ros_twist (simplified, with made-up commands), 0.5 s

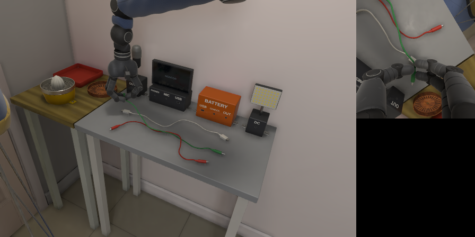R 625 143 872, -1 1 -100, -88 48 1, 0, tips 0 -14 158, 15 7 161, -15 10 160. Base. Camera 79 -598 1415, 64 52 -57, 67 -74 8

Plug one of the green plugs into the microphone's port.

twist: {linear: {x: 0.036, y: 0.078, z: -0.004}, angular: {x: -0.01, y: 0.00, z: -0.84}}
gripper: {position: 0.001}
thumb: {thumb_x: 0.000, thumb_y: 0.000, thumb_z: 0.000}
index: {index_x: 0.000, index_y: 0.000, index_z: 0.000}
middle: {middle_x: 0.000, middle_y: 0.000, middle_z: 0.000}
cmd_vel: {linear: {x: 0.000, y: 0.000}, angular: {z: 0.000}}
